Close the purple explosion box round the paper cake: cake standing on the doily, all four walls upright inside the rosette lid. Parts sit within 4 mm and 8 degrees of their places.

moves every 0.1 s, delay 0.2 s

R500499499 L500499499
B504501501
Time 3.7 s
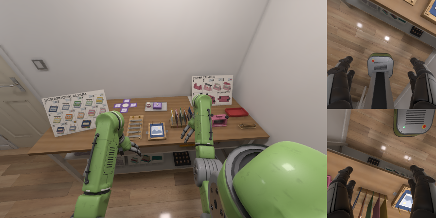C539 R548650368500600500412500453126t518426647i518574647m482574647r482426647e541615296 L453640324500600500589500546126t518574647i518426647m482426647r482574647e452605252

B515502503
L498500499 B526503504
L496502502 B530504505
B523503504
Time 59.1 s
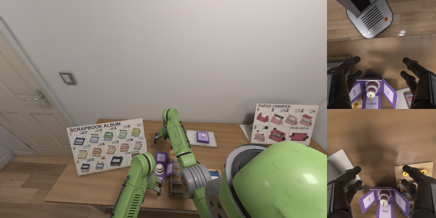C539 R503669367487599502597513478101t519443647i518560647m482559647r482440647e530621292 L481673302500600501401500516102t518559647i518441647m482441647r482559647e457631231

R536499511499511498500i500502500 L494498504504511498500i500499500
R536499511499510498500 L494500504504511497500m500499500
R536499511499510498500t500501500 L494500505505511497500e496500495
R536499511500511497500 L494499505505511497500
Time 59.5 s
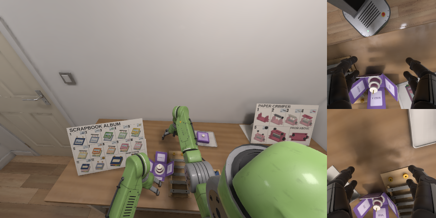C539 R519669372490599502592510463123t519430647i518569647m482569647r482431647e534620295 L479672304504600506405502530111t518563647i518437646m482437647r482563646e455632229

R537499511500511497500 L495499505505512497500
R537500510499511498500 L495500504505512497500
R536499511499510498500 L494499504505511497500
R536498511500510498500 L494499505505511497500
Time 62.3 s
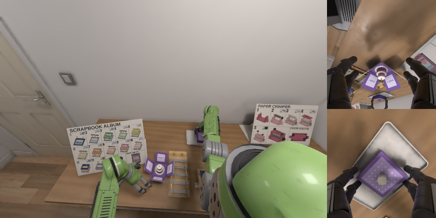C539 R576686391500600500558500419102t519440647i518558647m482558647r482443647e555617317 L471672314528593522440500580111t518564647i518436646m482437647r482563646e451635226

Rt500503500i500495500m500495500r500505500
Rt500504500i500495500m500495500r500505500
Rt500504500i500495500m500495500r500505500
Rt500504500i500499500m500495500r500501500
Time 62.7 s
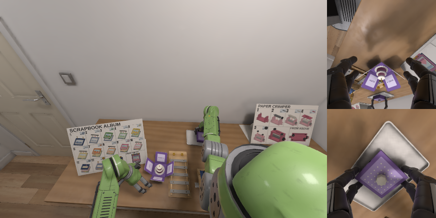C539 R576686391500600500558500419093t519443647i518553647m482553647r482448647e555618317 L471672314528593522440500580111t518564647i518436646m482437647r482563646e451635226

Rt500502500i500495500r500505500
Rt500508500i500487500m500487500r500513500
Rt500514500i500478499m500479499r500522499
Rt500515500i500477499m500478499r500523499
Rm500480499
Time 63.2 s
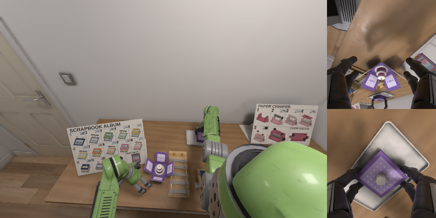C539 R576686391500600500558500419087t519447647i518550646m482549647r482450646e555618317 L471672314528593522440500580111t518564647i518436646m482437647r482563646e451635226

Lt500498500i500502500m500502500r500498500
R500494498 L500501499t500495500i500507501m500506501r500493501
R499488498 L501503499t500498500i500502500m500501500r500499500
R494480495499500501500 L502506500
R487475491498500503500 L502508501
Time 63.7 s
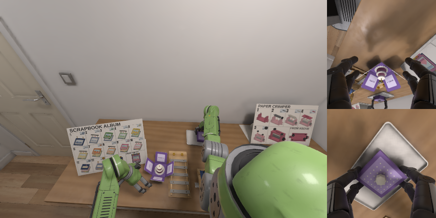C539 R576684391500600500558500419084t519448647i518548647m482548647r482451647e554618317 L471672314528593522440500580105t518561647i518440647m482440647r482560647e451635226

R479472484496500505500 L502509501t500501500
R471472478494500508500 L503509501500499500500
R465474475493499509500 L504509501
R463477474492499510500e492485491 L503509502e500503501
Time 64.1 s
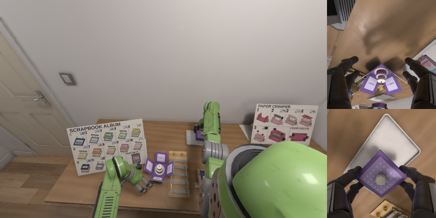C539 R569674386495600497558500419084t519448647i518548647m482548647r482451647e553615314 L472676315528594521440500580106t518561647i518439647m482438647r482562647e451636226

R464484474492499510500e496490497 L502506502e500501501
R465490475492499509500 L502504501
R465496475493500508500 L502503500
R466498475494500508500 L502500501
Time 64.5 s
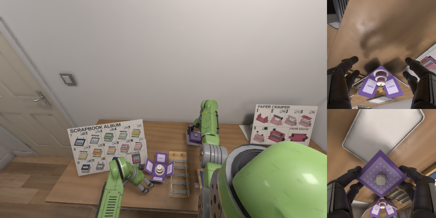C539 R554667376482597487559500420084t519448647i518548647m482548647r482451647e549612310 L474681316528594521439500580107t518562647i518439647m482438647r482562647e452638227

R467499475494499508500 L502499501
R466499475494499508500
R466500475494500508500 L501499500
R467500476494500507500 L502499500
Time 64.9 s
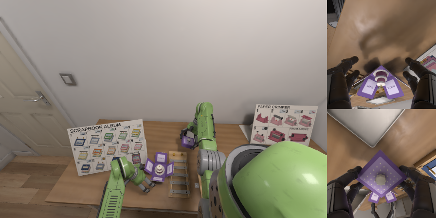C539 R540666366471593479560500420084t519448647i518548647m482548647r482451647e546613303 L475681317528594522439500579107t518562647i518439647m482438647r482562647e452638228

R466500476494499507500 L502500500
R467500476494499508500 L502500500
R469500476495500508500
R471499479495500507500 L501499500
